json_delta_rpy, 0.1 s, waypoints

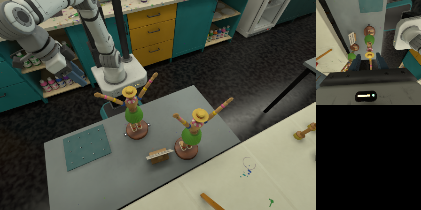R 445 -194 1257, 7 34 -94, -100 9 -4, 46. Base. Camera 924 -171 1662, -49 30 -82, 51 86 1

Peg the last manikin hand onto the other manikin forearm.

{"done": true}
